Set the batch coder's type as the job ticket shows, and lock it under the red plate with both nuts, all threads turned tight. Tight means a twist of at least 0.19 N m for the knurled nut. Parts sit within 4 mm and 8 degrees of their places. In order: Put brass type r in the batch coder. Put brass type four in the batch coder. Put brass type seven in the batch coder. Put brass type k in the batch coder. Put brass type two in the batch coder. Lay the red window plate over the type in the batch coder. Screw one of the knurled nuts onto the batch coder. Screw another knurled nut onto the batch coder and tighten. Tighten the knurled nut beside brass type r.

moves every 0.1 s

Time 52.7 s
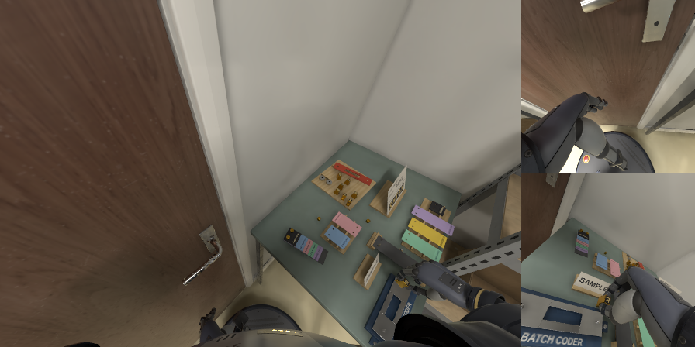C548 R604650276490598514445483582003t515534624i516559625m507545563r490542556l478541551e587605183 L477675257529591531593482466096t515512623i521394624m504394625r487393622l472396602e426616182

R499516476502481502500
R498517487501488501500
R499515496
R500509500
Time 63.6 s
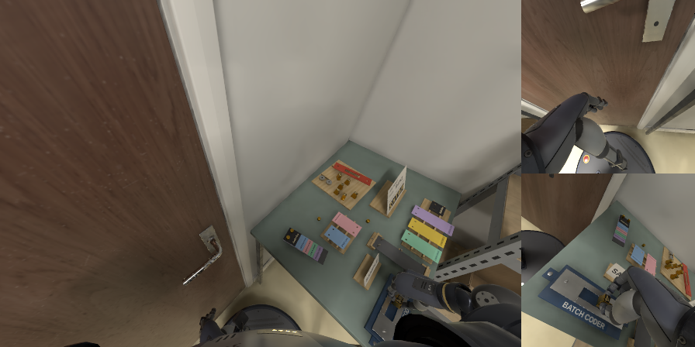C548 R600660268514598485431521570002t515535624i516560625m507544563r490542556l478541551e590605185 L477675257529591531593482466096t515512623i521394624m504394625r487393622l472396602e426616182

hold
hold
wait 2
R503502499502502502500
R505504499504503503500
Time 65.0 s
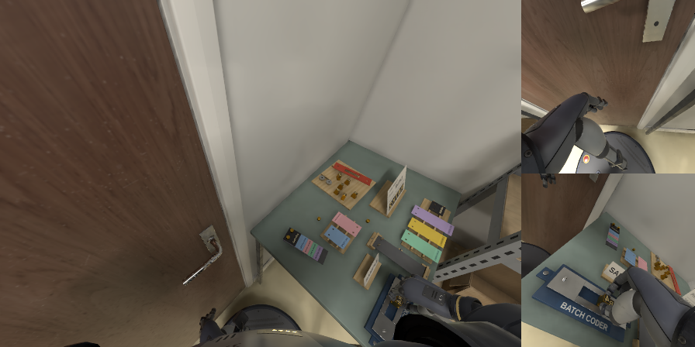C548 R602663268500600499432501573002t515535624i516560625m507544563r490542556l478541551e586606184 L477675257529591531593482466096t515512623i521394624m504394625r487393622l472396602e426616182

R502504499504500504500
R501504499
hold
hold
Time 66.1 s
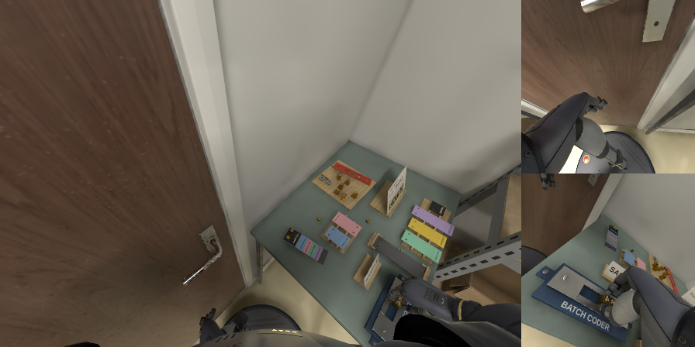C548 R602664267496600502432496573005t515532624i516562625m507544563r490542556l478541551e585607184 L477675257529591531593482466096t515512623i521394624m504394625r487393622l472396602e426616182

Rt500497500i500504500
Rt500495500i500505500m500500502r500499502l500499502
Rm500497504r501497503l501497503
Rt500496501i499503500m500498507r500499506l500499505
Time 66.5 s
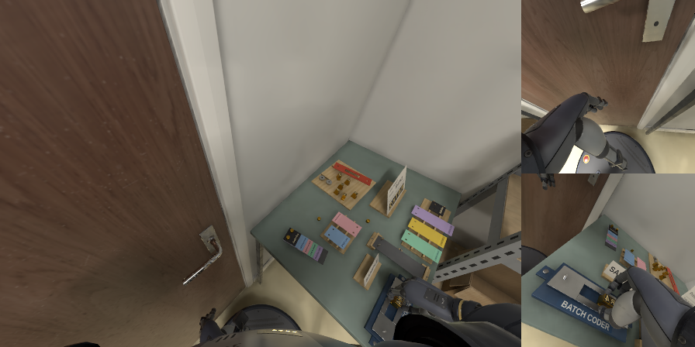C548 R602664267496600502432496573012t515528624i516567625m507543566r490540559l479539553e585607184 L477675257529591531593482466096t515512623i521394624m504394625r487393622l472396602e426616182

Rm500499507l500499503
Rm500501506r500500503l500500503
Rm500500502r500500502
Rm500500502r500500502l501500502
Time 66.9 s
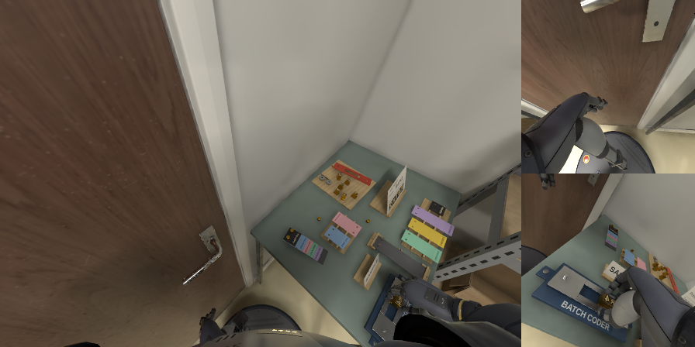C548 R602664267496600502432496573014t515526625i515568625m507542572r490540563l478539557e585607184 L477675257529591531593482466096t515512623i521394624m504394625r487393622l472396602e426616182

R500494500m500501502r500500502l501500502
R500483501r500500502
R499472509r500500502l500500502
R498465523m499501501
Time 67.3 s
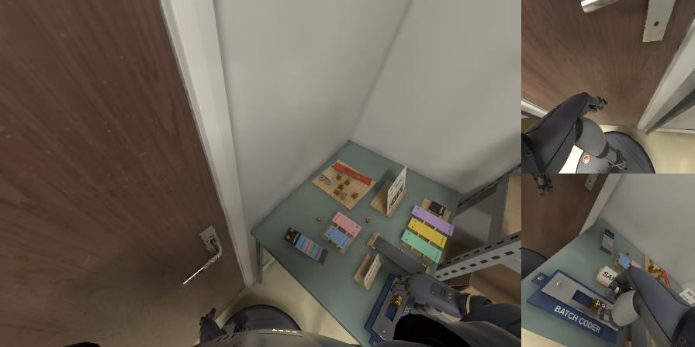C548 R602655270497600502432496573015t515526625i515568625m507543574r490540565l479539559e587605184 L477675257529591531593482466096t515512623i521394624m504394625r487393622l472396602e426616182

R497469538
R496479551500499500500
R496489558e532515549
R496496560499499500500e528515554
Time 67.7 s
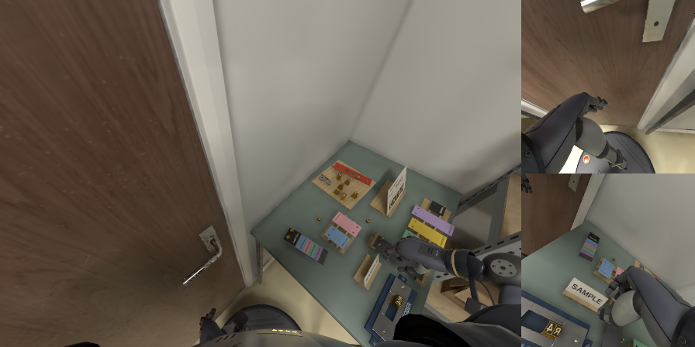C548 R600647293497600502431496572015t515526625i515568625m506544574r490540566l478539560e600609199 L477675257529591531593482466096t515512623i521394624m504394625r487393622l472396602e426616182

R495499561
R495500561500499499500
R495501561
R496502561
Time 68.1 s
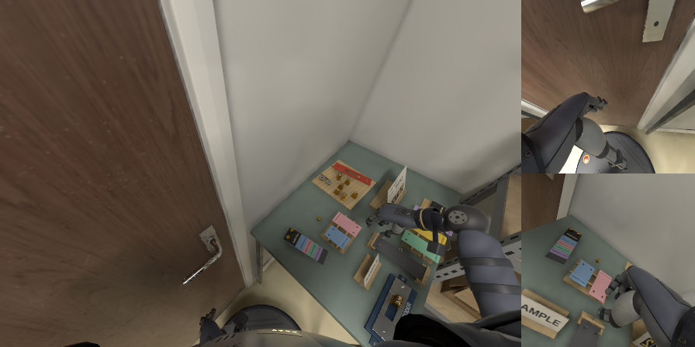C548 R599647320498600500430498571015t515526625i515568625m506544574r490540566l478539560e611613224 L477675257529591531593482466096t515512623i521394624m504394625r487393622l472396602e426616182

R495503561501499499500e503504559
R495504561
R495505561
R494506561
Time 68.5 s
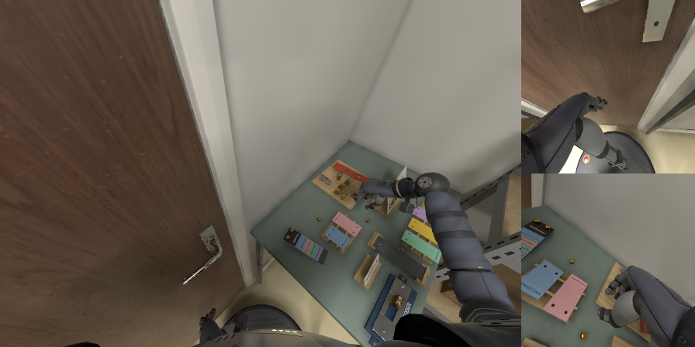C548 R597649343498600500429499571015t515526625i515568625m506544574r490540566l478539560e611613251 L477675257529591531593482466096t515512623i521394624m504394625r487393622l472396602e426616182

R494509559500499499500
R494514555
R495516549
R495515540501499499500
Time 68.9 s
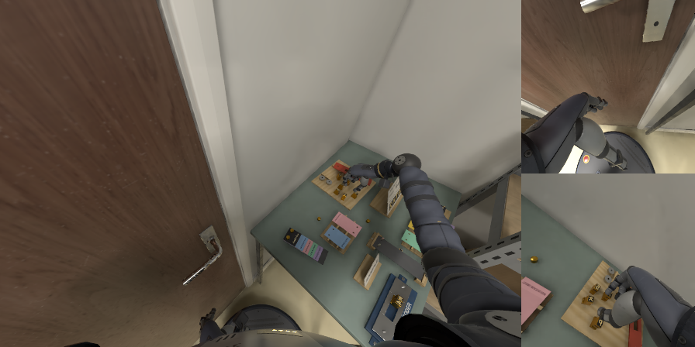C548 R596654369499600499429500570015t515526625i515568625m506544574r490540566l478539560e603609275 L477675257529591531593482466096t515512623i521394624m504394625r487393622l472396602e426616182

R495512530
R496509521
R497505512
R498502505
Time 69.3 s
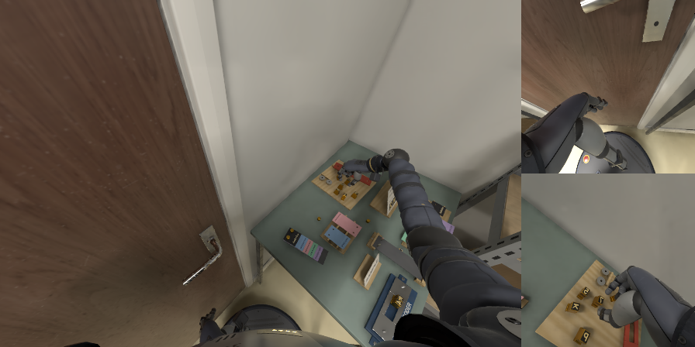C548 R595658377500600500428500570015t515526625i515568625m506544574r490540566l478539560e598605286 L477675257529591531593482466096t515512623i521394624m504394625r487393622l472396602e426616182

hold
hold
hold
hold
R497505502
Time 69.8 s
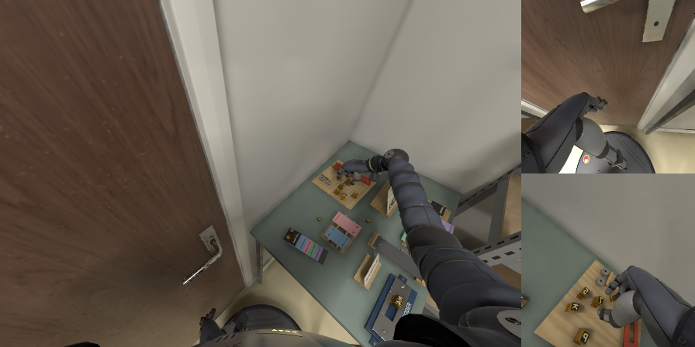C548 R595658377500600500428500570015t515526625i515568625m506544574r490540566l478539560e598605287 L477675257529591531593482466096t515512623i521394624m504394625r487393622l472396602e426616182

R496511503
R497513502
R499513501
R500510500
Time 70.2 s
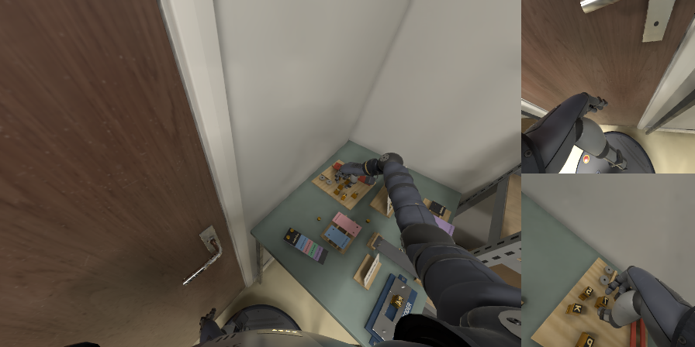C548 R593663378500600500428500570015t515526625i515568625m506544574r490540566l478539560e595605288 L477675257529591531593482466096t515512623i521394624m504394625r487393622l472396602e426616182

R500506500
hold
hold
hold
Rt500506500i500495500
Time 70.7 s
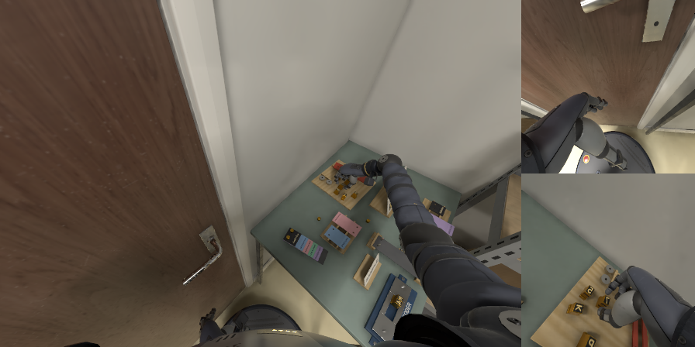C548 R593665378500600500428500570015t515526625i515568625m506544574r490540566l478539560e595605289 L477675257529591531593482466096t515512623i521394624m504394625r487393622l472396602e426616182

hold
R500500500t500506500i500494500
Rt500505500i500494500
Rt500503499i500497499
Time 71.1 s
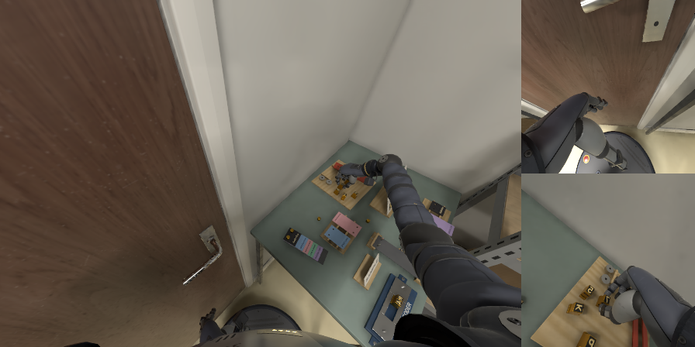C548 R593665378500600500428500570006t515532625i515562626m506544574r490540566l478539560e595605289 L477675257529591531593482466096t515512623i521394624m504394625r487393622l472396602e426616182

Rt501509497i502491497m500500499r500500499l501500499
Rt502516494i503485494m500500497r500500497l501500497
Rt502520493i503482493
R500493500i503482493m500500497r500500497
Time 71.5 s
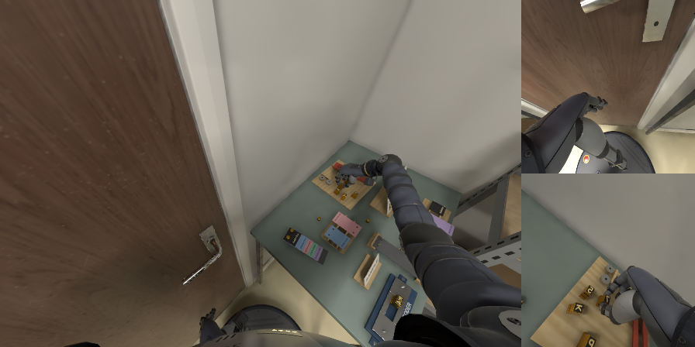C548 R593665378500600500428500570003t515535624i516560625m506544572r490540563l479539557e595605289 L477675257529591531593482466096t515512623i521394624m504394625r487393622l472396602e426616182

R500481500m500500497r500500497l501501497
R501472491501500501500m500500497
R502468475502500502500m500500497r500500497
R502475457502500502500m500500497r500500497l500500498
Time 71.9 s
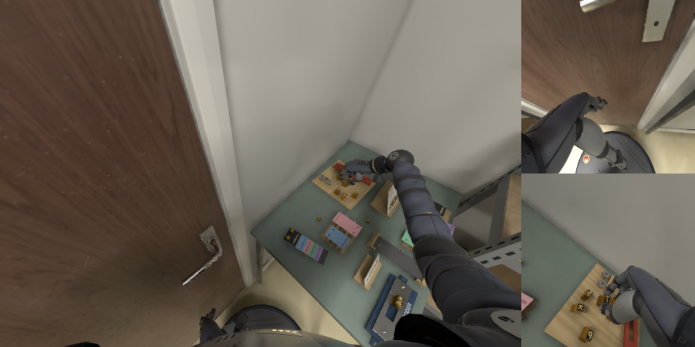C548 R594652371499600502428498570002t515535624i517560625m506544568r490540560l479540554e600607281 L477675257529591531592482466096t515512623i521394624m504394625r487393622l472396602e426616182

R503487442502500503500
R503495435501500503500m500500497r500501497l500500498e519517433
R503497434501501503500e514512432
R504498434502501503500t503518493m500500497l500501499e510506431
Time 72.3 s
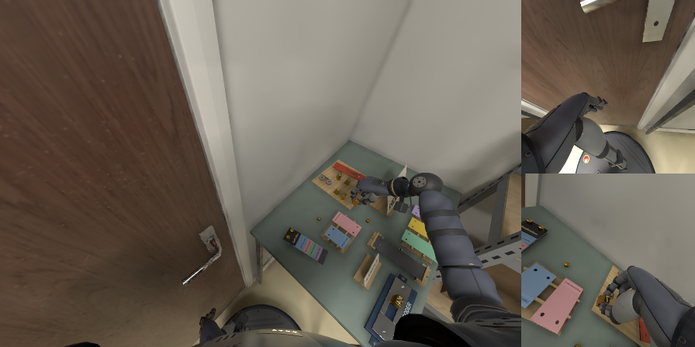C548 R595650344495600505429493570002t515535624i517560625m506544565r490541557l479540552e609614253 L477675257529591531593482466096t515512623i521394624m504394625r487393622l472396602e426616182

R504498433502500503500e505502431
R503498433501500503500m500501498r499501499l500501499e498500432
R503498433501500502500e491497434
R504498434502500502500e485495434
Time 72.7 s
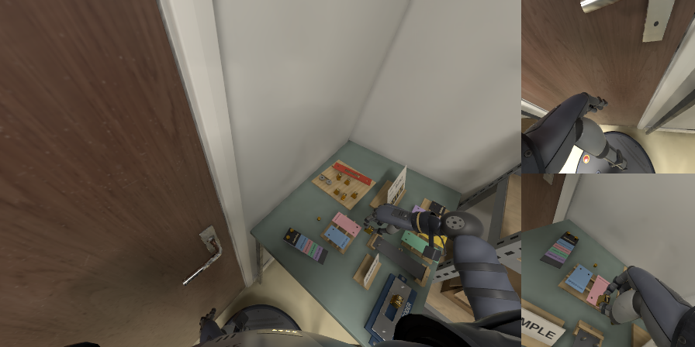C548 R596649314492599509429488570003t515535624i517560625m506545563r490542556l478541551e608614223 L477675257529591531593482466096t515512623i521394624m504394625r487393622l472396602e426616182

R504498434502500503500r500502499l500501500e479492436
R504498434501501503500
R504498433501501503500
R504501434502500502500
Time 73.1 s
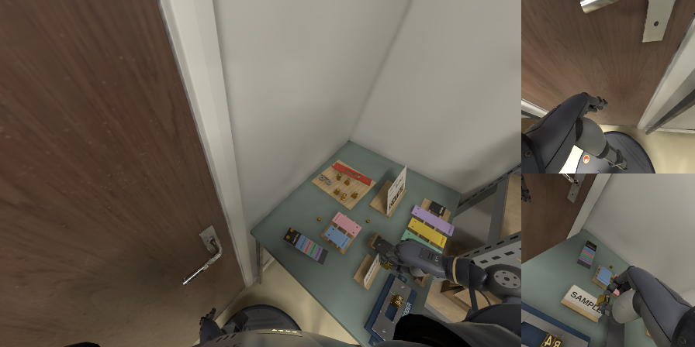C548 R598647286488599512431483570003t515535624i517560625m506545563r490543556l478542551e597609195 L477675257529591531593482466096t515512623i521394624m504394625r487393622l472396602e426616182

R504506437502500502500
R504514447501500502500
R503522461501500502500
R502524476t504518494
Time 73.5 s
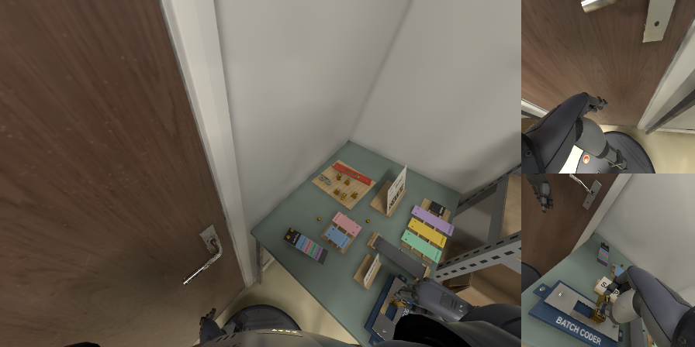C548 R599654265486598515431479570003t515535624i517560625m506545563r490543556l478542551e583603180 L477675257529591531593482466096t515512623i521394624m504394625r487393622l472396602e426616182

R501522490
R500515498
R500506500
R500501500
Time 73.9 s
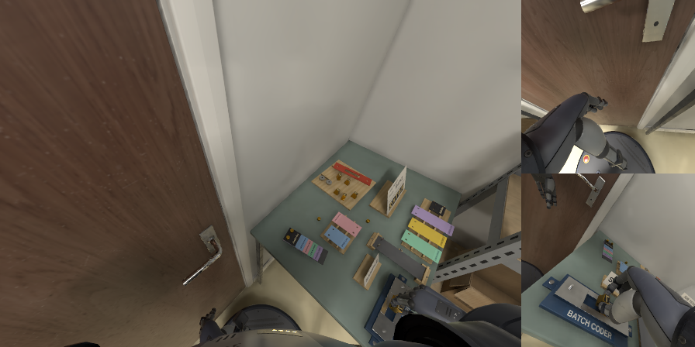C548 R599659264486598515431479570003t517535624i517560625m506545563r490543556l478542551e581604179 L477675257529591531593482466096t515512623i521394624m504394625r487393622l472396602e426616182

hold
hold
hold
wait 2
R502502500501502501500
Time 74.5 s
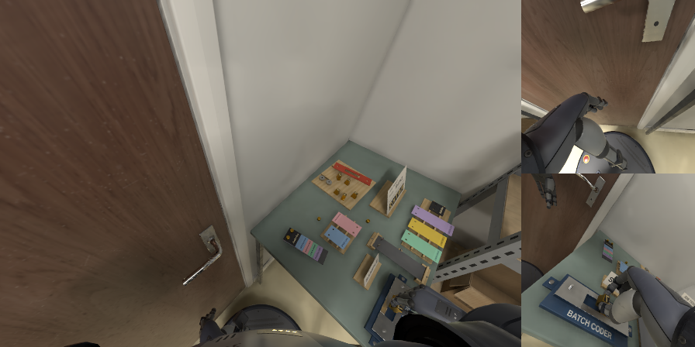C548 R599659264486598515431479570003t517535624i517560625m506545563r490543556l478542551e581604179 L477675257529591531593482466096t515512623i521394624m504394625r487393622l472396602e426616182

R504505501502504501500
R503505501
R502503500501501500500
R502502499500500499500
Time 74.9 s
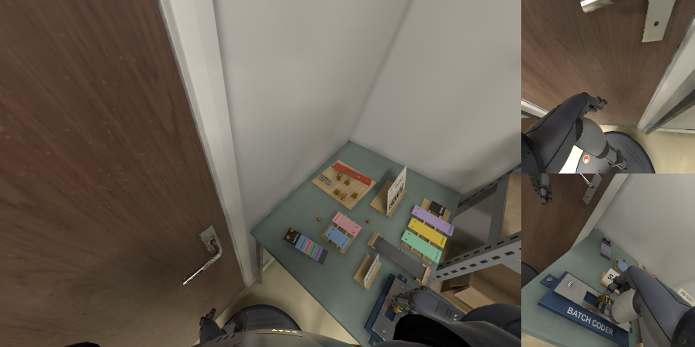C548 R600661264485597517434478572003t517535624i517560625m506545563r490543556l478542551e580606180 L477675257529591531593482466096t515512623i521394624m504394625r487393622l472396602e426616182

R502501499498500498500
R500501501494500494500
R497502504491500491500
R497503504492500492500
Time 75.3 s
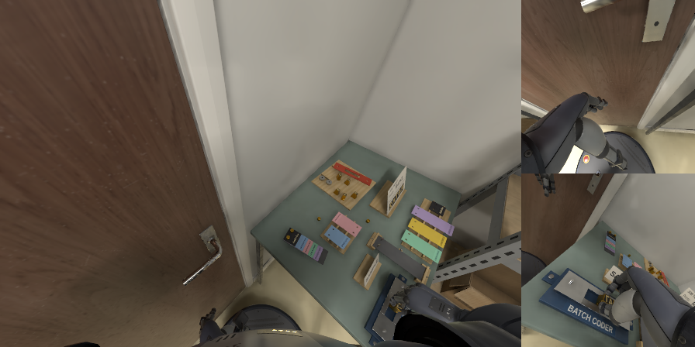C548 R600662265495600508432491573003t517535624i517560625m506545563r490543556l478542551e581604180 L477675257529591531593482466096t515512623i521394624m504394625r487393622l472396602e426616182

R498503503494500494500
R499503501496500496500
R499503501498500498500
hold
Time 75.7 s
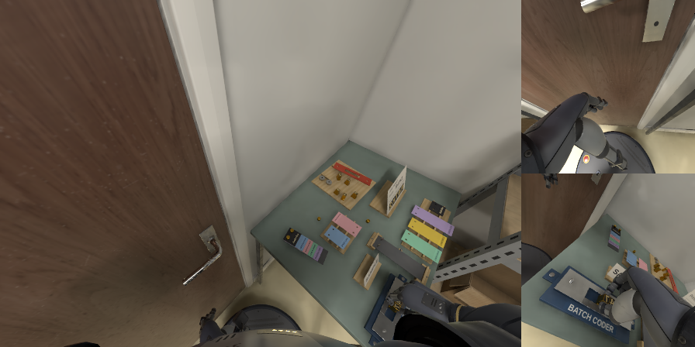C548 R600664265500600503432498573003t517535624i517560625m506545563r490543556l478542551e583604180 L477675257529591531593482466096t515512623i521394624m504394625r487393622l472396602e426616182

hold
hold
Rt501509497i500490497
Rt499500500i500499500
Rt500498500i500501500
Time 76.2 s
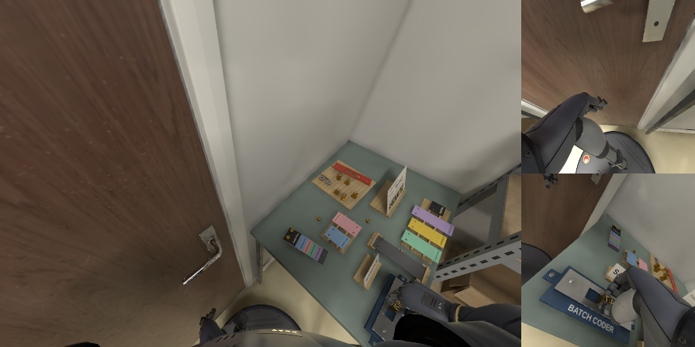C548 R600664265500600503432498573004t517534624i516561625m506545563r490543556l478542551e583604180 L477675257529591531593482466096t515512623i521394624m504394625r487393622l472396602e426616182

Rt500497500i501503500
hold
hold
Rt500498500i499500500m500499503r500499502l500499501
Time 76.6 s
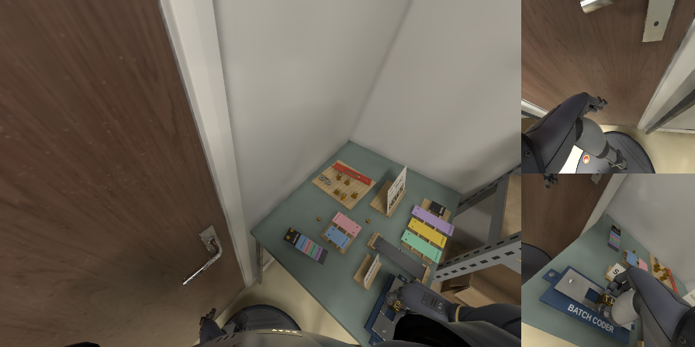C548 R600664265500600503432498573008t517532624i517564625m506545563r490543556l478542551e583604180 L477675257529591531593482466096t515512623i521394624m504394625r487393622l472396602e426616182

Rt499498500m500499506r500496504l500500503
Rt499498500i498500500r500499505l500499503
Ri499501500m500500505r500499503l501498506
R500493500t499499500i499501500m500501504r500500506
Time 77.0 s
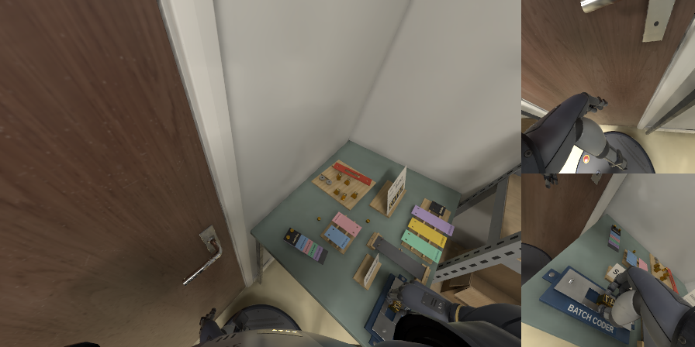C548 R600664265500600503432498573009t516530624i516564625m506544569r490541560l478541555e583604180 L477675257529591531593482466096t515512623i521394624m504394625r487393622l472396602e426616182

R500482501500498500500l500500503
R499472509500494500500m500500502r500499505l500500502e516497504
R498465523499489500500m500500502r500500502e532500517
R497469539499484500500
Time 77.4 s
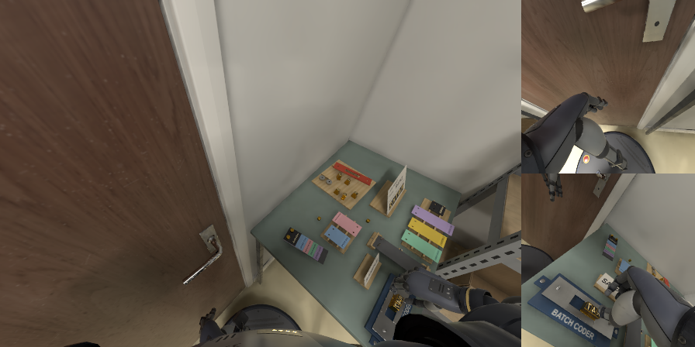C548 R599650272500600502424498564010t515529624i515565625m506544572r490540566l478539559e591603183 L477675258529590531592482466096t515512623i521394624m504394625r487393622l472396602e426616183

R498481553499481500500m500500502
R497492560498480500500l501500501
R496497562499480500500m500499501
R495499562500485500500m500499501
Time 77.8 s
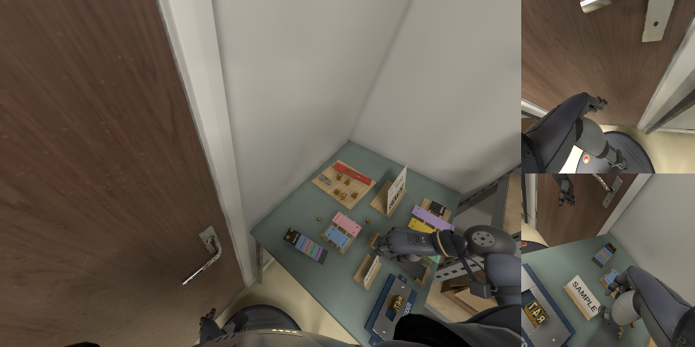C548 R598647298500600500408500539010t515529624i515565625m506544574r490540566l479539560e613605210 L476675257529591531593482466096t515512623i521394624m504394625r487393622l472396602e426616182

R495499562500492500500
R496502561500497500500e509504563
R496506561
R495510561
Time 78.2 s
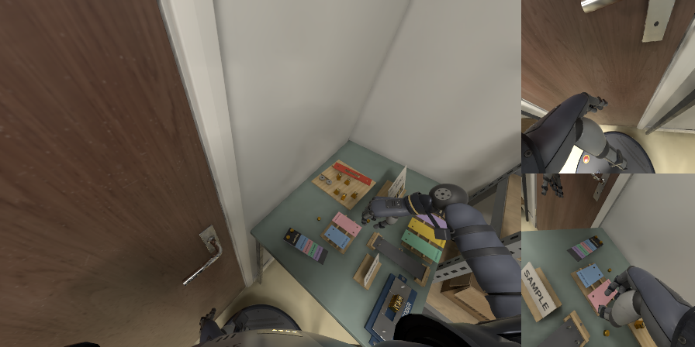C548 R596649325500600499406500535010t515529624i515565625m506543574r490540566l479539560e619606239 L477675257529591531593482466096t515512623i521394624m504394625r487393622l472396602e426616182

R495513561
R494514560
R493513558
R493512551
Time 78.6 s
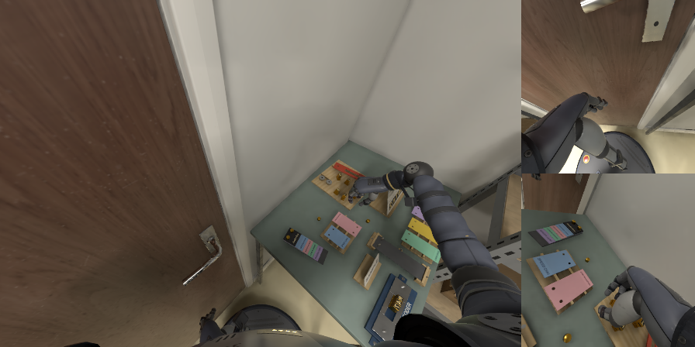C548 R595654350500600499406500535010t515529624i515565625m506543574r490540566l479539560e612607265 L477675257529591531593482466096t515512623i521394624m504394625r487393622l472396602e426616182

R494511542
R495509532
R496506523
R497503514
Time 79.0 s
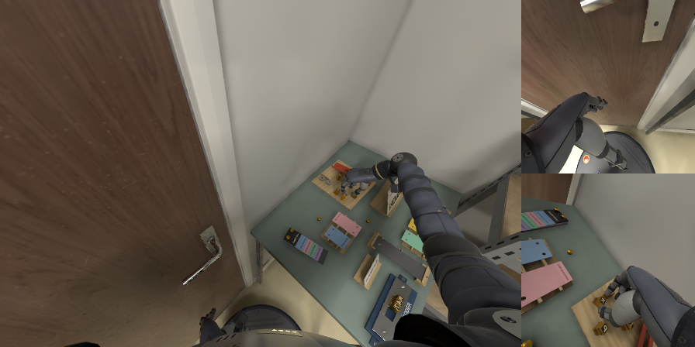C548 R594657363499600499406500535010t515529624i515565625m506543574r490540566l479539560e604604281 L477675257529591531593482466096t515512623i521394624m504394625r487393622l472396602e426616182

hold
hold
hold
hold
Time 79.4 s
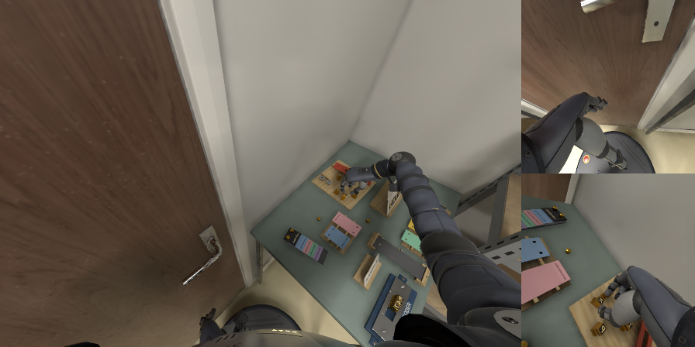C548 R593658364500600500406500535010t515529624i515565625m506543574r490540566l479539560e603604283 L477675257529591531593482466096t515512623i521394624m504394625r487393622l472396602e426616182

hold
R497505501
R495511501
R496514501
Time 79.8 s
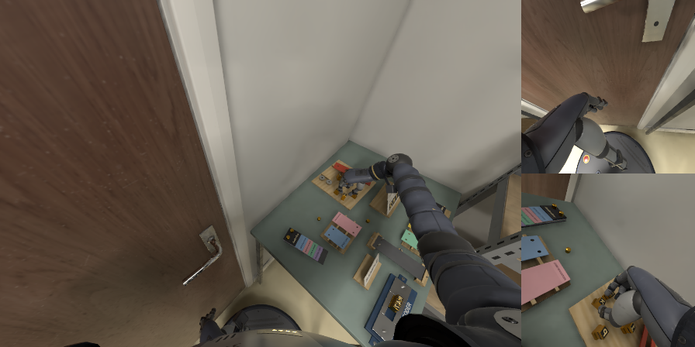C548 R592661364500600500406500535010t515529624i515565625m506543574r490540566l479539560e602604283 L477675257529591531593482466096t515512623i521394624m504394625r487393622l472396602e426616182

R499514500
R500510500
R500506500
hold
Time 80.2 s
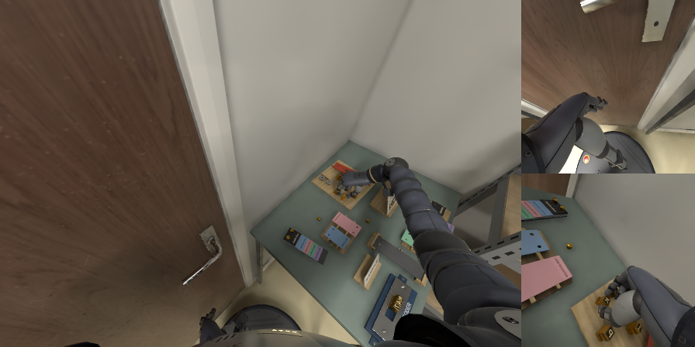C548 R592665364500600500406500535010t515529624i515565625m506543574r490540566l479539560e601605284 L477675257529591531593482466096t515512623i521394624m504394625r487393622l472396602e426616182

hold
hold
Rt500504500i500495500
hold
Rt500504500i500495500
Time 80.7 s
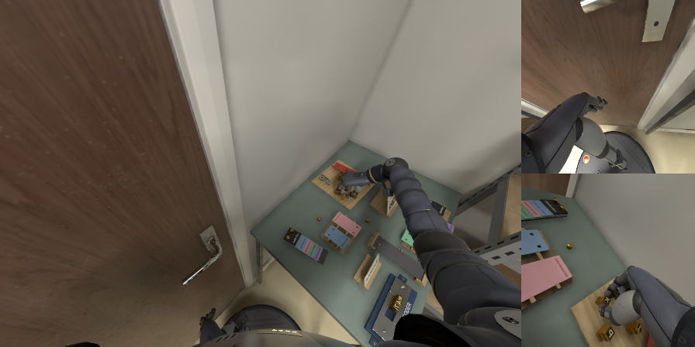C548 R592665364500600500406500535006t515532624i515562626m506543574r490540566l479539560e601605284 L477675257529591531593482466096t515512623i521394624m504394625r487393622l472396602e426616182

Rt499500500i500499500
Rt500506498i501494498m500500499r500500499l500500499
Rt501513496i502487495m500500497r500500497l500500497
Rt502520493i503480492
